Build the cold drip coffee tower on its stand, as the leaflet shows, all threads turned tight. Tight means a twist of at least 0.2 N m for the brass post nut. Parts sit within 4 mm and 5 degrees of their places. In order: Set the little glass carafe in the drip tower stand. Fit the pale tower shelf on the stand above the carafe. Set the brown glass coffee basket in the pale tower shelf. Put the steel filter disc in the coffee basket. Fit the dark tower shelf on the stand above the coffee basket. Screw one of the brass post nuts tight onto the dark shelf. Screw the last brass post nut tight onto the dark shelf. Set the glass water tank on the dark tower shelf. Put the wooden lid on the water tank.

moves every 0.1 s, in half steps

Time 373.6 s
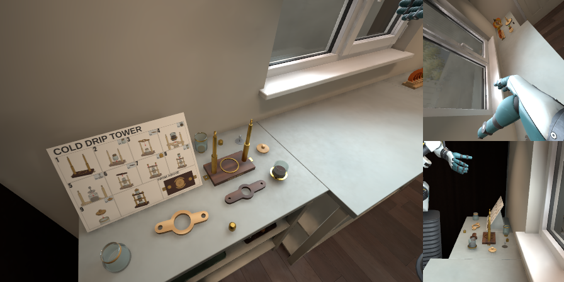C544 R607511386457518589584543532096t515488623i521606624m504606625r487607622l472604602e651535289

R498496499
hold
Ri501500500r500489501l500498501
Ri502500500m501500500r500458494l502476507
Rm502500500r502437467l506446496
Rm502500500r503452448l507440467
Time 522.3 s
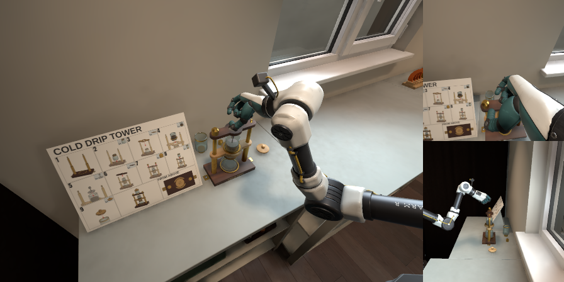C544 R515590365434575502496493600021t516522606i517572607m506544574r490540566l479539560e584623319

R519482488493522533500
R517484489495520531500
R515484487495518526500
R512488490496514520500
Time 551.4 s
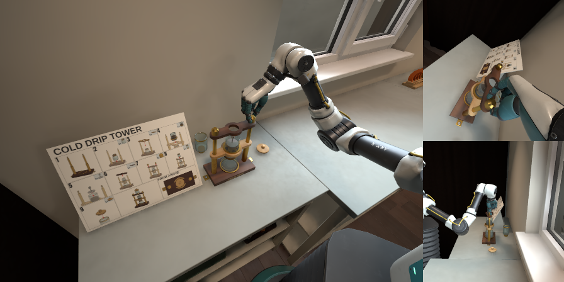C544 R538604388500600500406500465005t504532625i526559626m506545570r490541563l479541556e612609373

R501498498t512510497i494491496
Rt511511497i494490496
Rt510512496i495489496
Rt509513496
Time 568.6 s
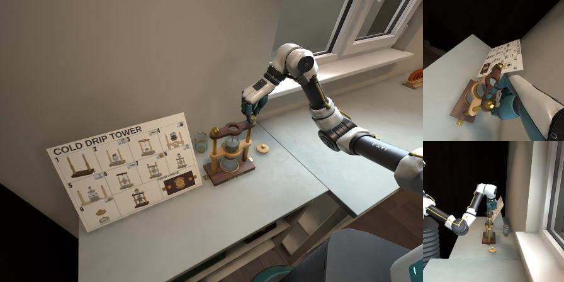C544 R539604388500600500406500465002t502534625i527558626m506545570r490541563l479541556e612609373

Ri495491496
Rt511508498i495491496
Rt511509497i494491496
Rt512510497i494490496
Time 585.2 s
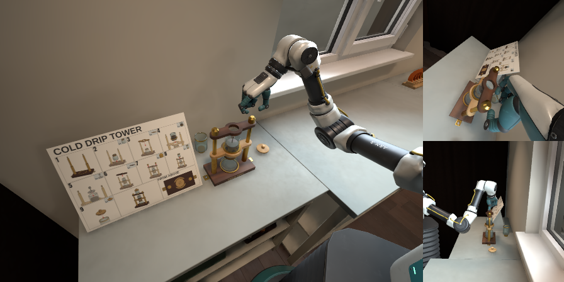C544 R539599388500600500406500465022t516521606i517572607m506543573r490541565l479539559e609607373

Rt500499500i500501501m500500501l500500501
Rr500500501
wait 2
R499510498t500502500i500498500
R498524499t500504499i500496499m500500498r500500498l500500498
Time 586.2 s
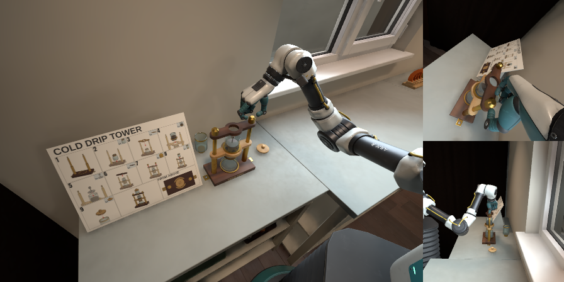C544 R538606388500600500406500465021t516522606i517572607m506543574r490540566l479539559e612610372

R501514496
R501504498
hold
hold
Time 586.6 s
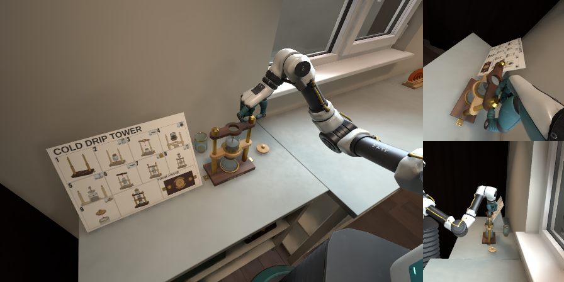C544 R538608388500600500406500465021t516522606i517572607m506543574r490540566l478539560e614611372

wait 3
Rt501505500i501495500
hold
Ri501495500
Ri500495500
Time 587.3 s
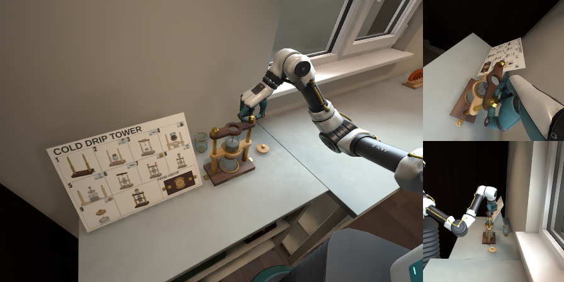C544 R538608388500600500406500465015t517526606i518568607m506543574r490540566l478539560e614611372

Rt500501500i500495500
Rt499497500i500495500
Rt500502499i500497499
Rt501509497i502492496m500500497r500500498l501500498
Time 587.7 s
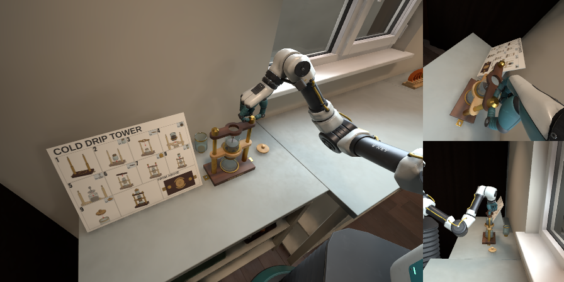C544 R538608388500600500406500465013t517525606i518563608m506543574r490540566l478539560e614611372

Rt502516494i503486492r500500497
Rt502516493i503485491m500500497r500500497l501500497
Rt502518493i503483491m500500497r500500497
Rm500500497r500500497l501500497
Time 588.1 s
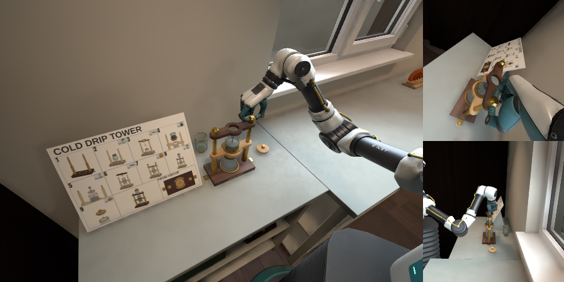C544 R538608388500600500406500465010t517528606i518563608m506543571r490540563l479539557e614611372

Rt502517492i504482490m500500497r500500497
Rm500500497r500500497l500500498
Rm500500497r500501497l500500498
R499498498500502500500
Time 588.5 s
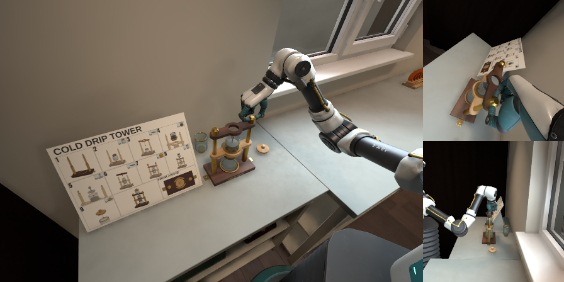C544 R538608388500600500406500465010t517529607i518563608m506543567r490540559l479539554e614611372

R499498496500510500500m500501497r500501498l500501498
R501498496500520500500
R501498496500526500500
R499498496500528500500m500501499r499501499l500501499
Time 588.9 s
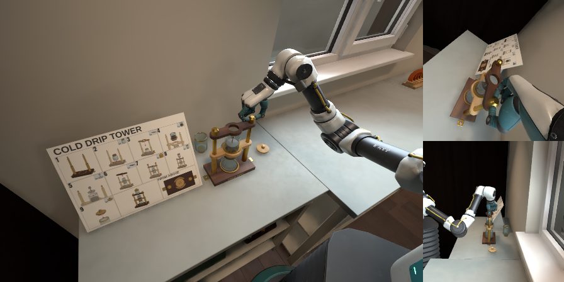C544 R538608388500600500403500474010t515529607i518563608m506544563r491541557l479540552e616611372

R499498496500530500500
R499498498501528502500
R499498498500520500500r500502499l500501500
hold
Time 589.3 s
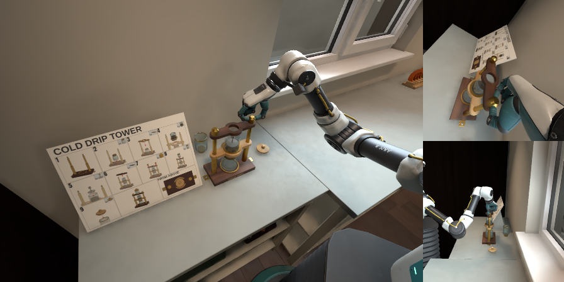C544 R538608388500600500400500491010t514529607i518563608m506545563r490542556l478541551e618612372

hold
hold
R499498498500508500500
R499498498500514500500
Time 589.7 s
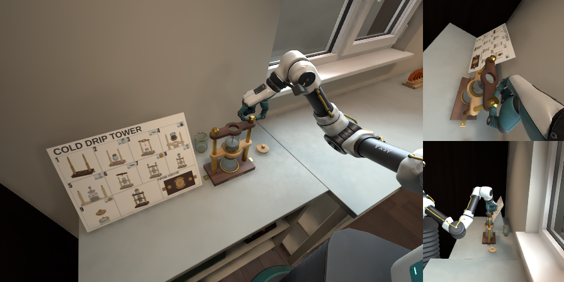C544 R538608388500600500400500494010t514529607i518563608m506545563r490543556l478542551e618612372

R500498500500518500500
R500498500502518499500t506517491
R500498500502514499500
hold
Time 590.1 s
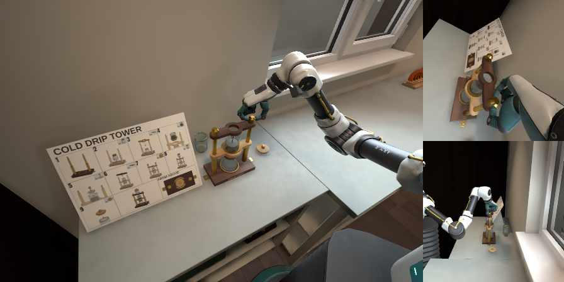C544 R538608388500600500400500503010t514529607i518563608m506545563r490543556l478542551e619613371

hold
hold
R500498500500508500500
R500498500500514500500
R500498500500520500500t507517491i503483491
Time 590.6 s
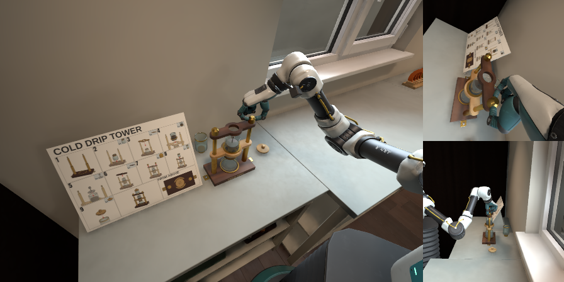C544 R538608388499600500400499507010t514529607i518563608m506545563r490543556l478542551e619613371

R498498499500520500500
hold
hold
hold
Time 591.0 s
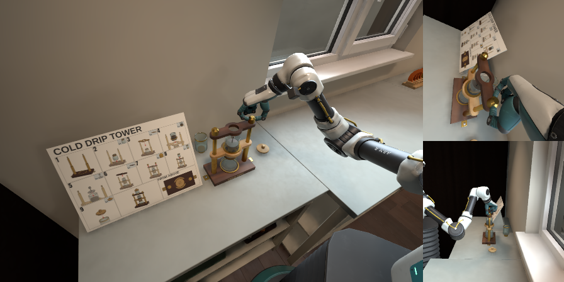C544 R538608388499600500401499515010t514529607i519563608m506545563r490543556l478542551e619614371

R499498498499510498500
R499498498499516498500
R499498498502520499500
R499498498502518499500t508518491
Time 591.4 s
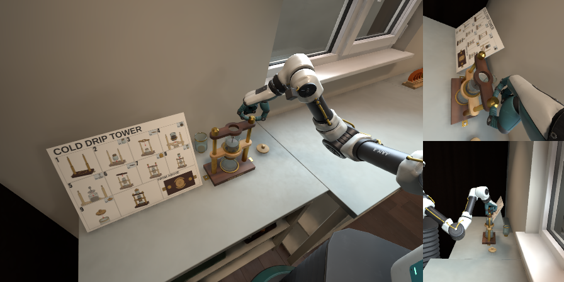C544 R538608388499600500402499522010t514529607i519563608m506545563r490543556l478542551e617615370

R499498498500514500500
hold
hold
R499496498500500500500
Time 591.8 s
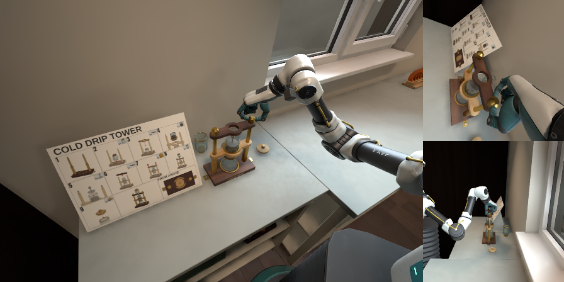C544 R538608388499600500404499526010t514529607i519563608m506545563r490543556l478542551e617616369

hold
Rt509518490
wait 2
Rt505511495i501489495
Rt500502499i500498499
Rt499498500i500502500
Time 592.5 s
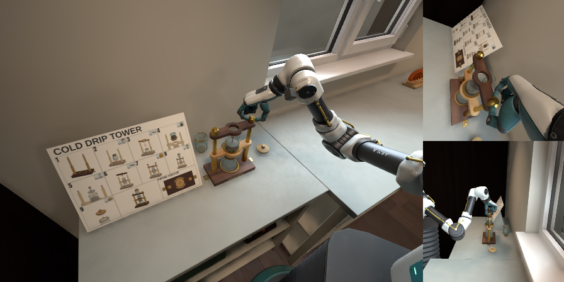C544 R538608388499600500403499526011t515529607i519563608m506545563r490543556l478542551e617616370

Rt499495501i500504500
Rt499492500i499509500m500499502r500499501l500499501
Rt501492500i498508499m500499505r500499502l500500503
Rt502498499i498504499m500500506r500498506l500499504
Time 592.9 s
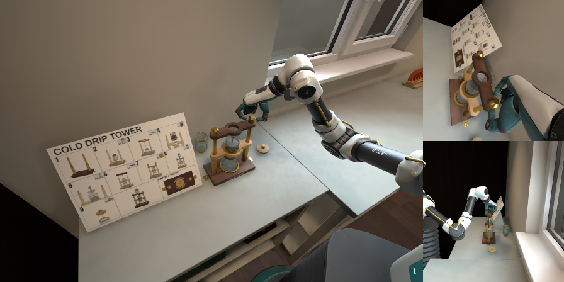C544 R538608388499600500404499526022t514521607i518572608m506544565r490542557l478541552e617616370

Rm500500506r500499504l501498506
Rm500500506r500499506
Rm500499505r500499505l500500502
Rt501501500r500499503l500500502
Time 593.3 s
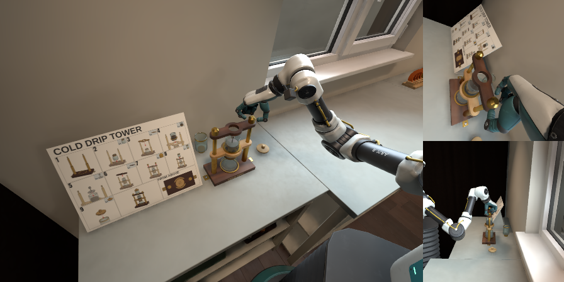C544 R538608388499600500404499527022t516521607i517572608m506544573r490540564l478540558e617616370

Rr500500502
hold
hold
R499482498
R499466498502498499500
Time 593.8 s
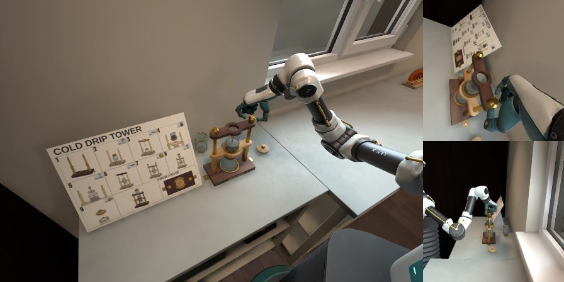C544 R538606388499600500404499526021t517522607i517572608m506543574r490540566l478540559e616616370

R494458502502496501500
R489462505505494503500
R490474507
hold
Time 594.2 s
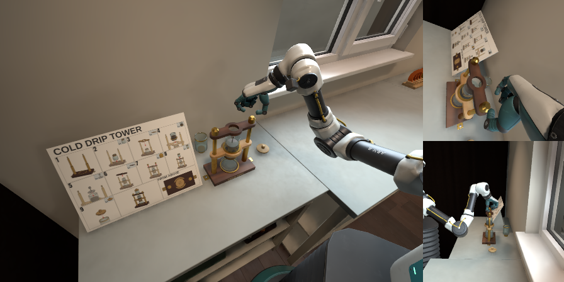C544 R537601390498600502403497523021t517522607i517572608m506543574r490540566l478540559e610615370

hold
hold
Ri500500501
Rt501496506i500506509m500500508
Rt501486515i501518516m499510529
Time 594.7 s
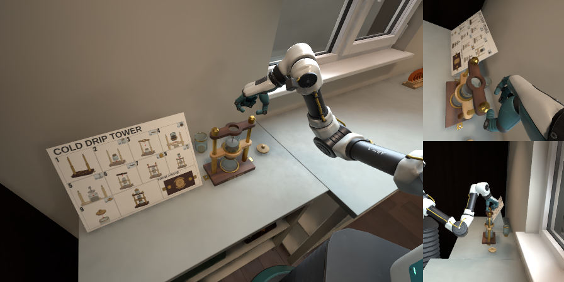C544 R537601390498600502403497524026t517519611i516577615m506543580r490540566l478540559e609615370

Rt500475516i505527514m499537546
Rt501473509i507524506m501559539
Rt498482501m501544519
Rt498492499m501524502
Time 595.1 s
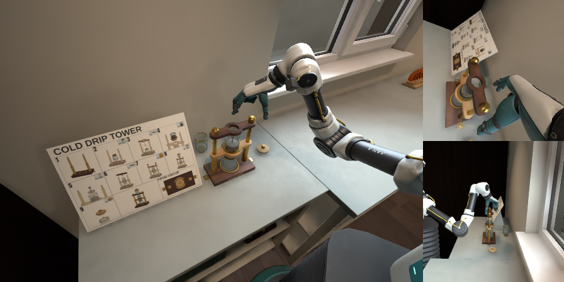C544 R537601390498600502403498524096t517491624i523605624m506598626r490540566l478540559e609615370

Rt498496499i501501500m500511499
hold
hold
R501490496505494503500t499509501i500490501m500489500
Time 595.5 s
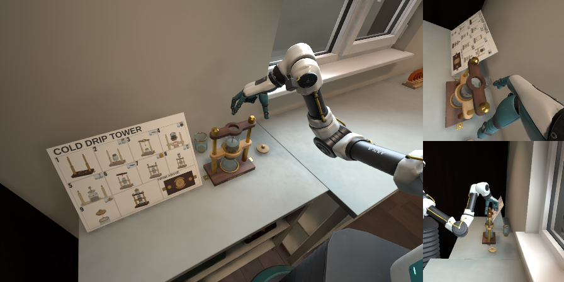C544 R537601390498600502403498524096t516488623i524605625m506607625r490540566l478540559e609615370

R501484496510488505500t500511501i500487501
R503478495515480508500t500513501i500488500m500489500
R500476494520474511500t500505501i500501500m500499500
R496474495523470514500t500516501i500495501m500493500r500500498l501500498
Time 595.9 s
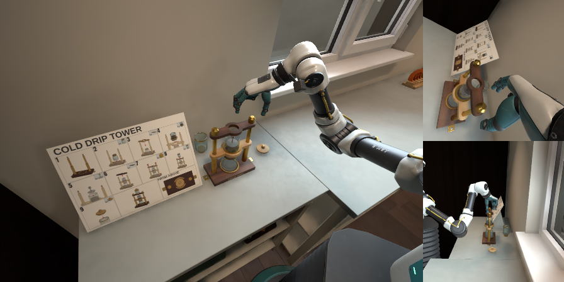C544 R536597390491599512401490509077t515502625i524594626m506594626r490540566l478540559e615612372

R491476498524468516500t500505500i500498500m500498500r500500499l501499500
R485478500524468516500t500515500i499491500m500492500r500500498l501500499
R480482502525468515500t500494499i500501499m501500500r500500501l500500501
R472484504525468515500
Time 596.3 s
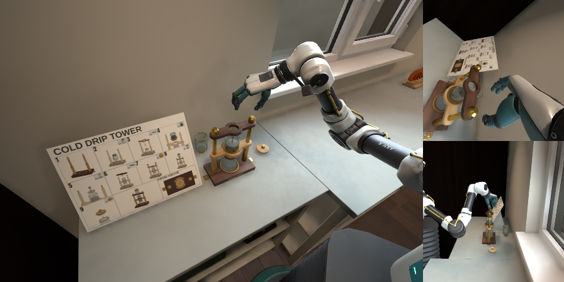C544 R533594391477594525403481485064t515509625i523588626m506589626r490540565l479539559e622608373

R469488507525466515500
R465490508524466516500m500501500
R462492511524468516500
R458492513526468517500
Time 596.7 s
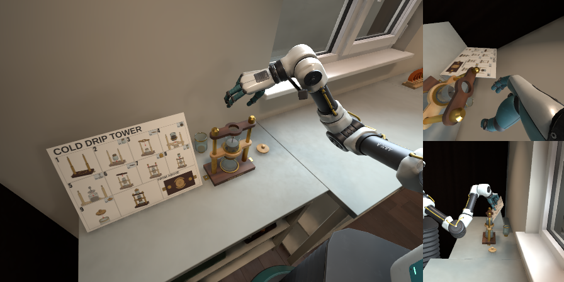C544 R527592393464588532410476464072t515504624i524590625m507590626r490540566l479539559e620610373

R453496512525468515500
R452498512525468515500
R450500515525468515500
R451504517525468515500
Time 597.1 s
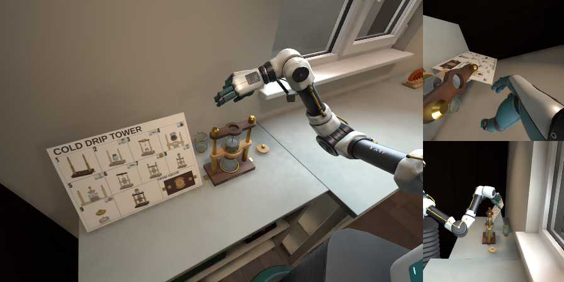C544 R515592397446576536425475439072t515504624i524590625m507590626r490540566l479539559e611613371

R453510516525466515500
R452516514525466515500
R454522514525468515500
R456528513525468515500
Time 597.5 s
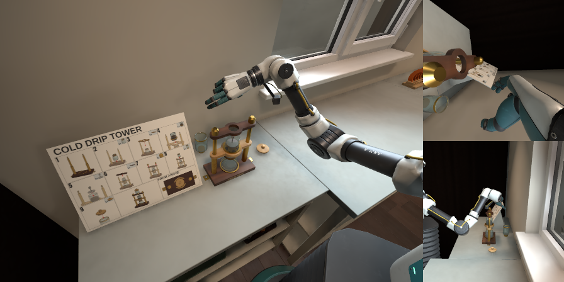C544 R505596400431564534442480421072t515504624i524590625m507590626r490540566l479539559e603615369

R458538514525468515500
R460552514525468515500
R462566513525468515500
R464580513525468515500
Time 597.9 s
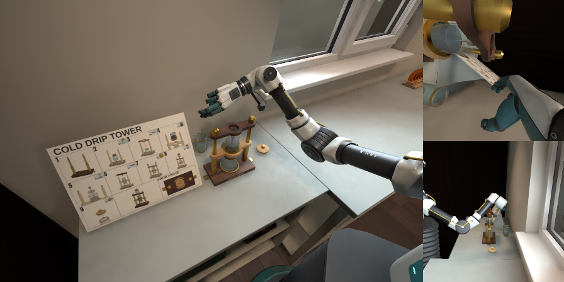C544 R498605403420553528460488409072t515504624i524590625m507590626r490540566l479539559e597616366

R467592514525468515500
R474600510522472512500
R481598506517480509500
R490580501510488505500
